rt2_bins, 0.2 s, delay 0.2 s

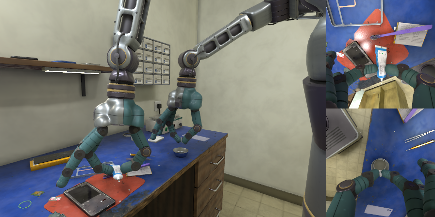R 521 353 87, 4 6 -100, 50 86 7, 2, tips 0 -18 230, 37 125 232, 0 13 233, -37 124 232. L 296 621 58, -7 9 -99, 17 -98 -10, 19, tips 0 27 208, 37 -141 224, 0 -20 212, -37 -141 223. Camera -229 556 336, 98 -15 -14, -15 -99 1

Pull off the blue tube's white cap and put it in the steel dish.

0 129 129 117 128 128 128 255 128 128 128 128 128 128 128 128 128 128 128 128 128 128 128 128 128 128 250 128 128 128 128 128 128 128 128 128 128 128 128
